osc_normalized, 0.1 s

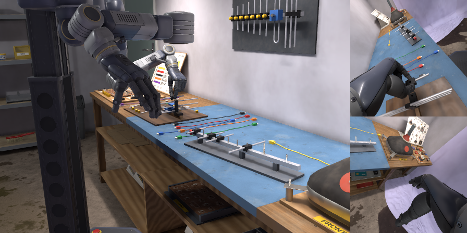R 291 -459 264, 0 0 -100, 94 -34 0, 96, tips 15 -12 123, 21 106 124, 4 106 125, -13 107 122, -28 104 102. L 299 400 135, -12 -13 -98, -60 80 -3, 5, tips 15 -32 124, 16 -60 125, 6 -45 63, -10 -43 57, -22 -42 52. Base. Camera 464 -1270 452, -9 97 -24, 100 9 -4

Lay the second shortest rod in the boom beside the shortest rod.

[0.000, 0.000, 0.000, 0.000, 0.000, 0.000, -1.00, 0.000, 0.000, 0.000, 0.000, 0.000, 0.000, 0.000, 0.000, 0.000, 0.000, 0.000, 0.000, 0.000, 0.000, 0.000, 0.052, -0.137, 0.001, 0.000, 0.000, 0.000, 1.00, 0.000, 0.006, 0.006, -0.001, -0.007, 0.006, 0.000, -0.001, 0.008, 0.000, 0.000, 0.000, 0.004, 0.007, 0.007, 0.000, 0.000, 0.000]
